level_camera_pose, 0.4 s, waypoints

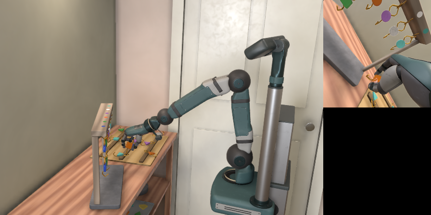R -136 677 1546, -29 93 23, -96 -28 -4, 13, tips 15 26 124, 15 66 125, 7 43 69. Base. Camera 798, 1 30 96, 100 -3 0
R466669637471593523404472496013t500500500i500500500m500500500 B500500500

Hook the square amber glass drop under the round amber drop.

R463662614471586541418500442000t499504499i501496499
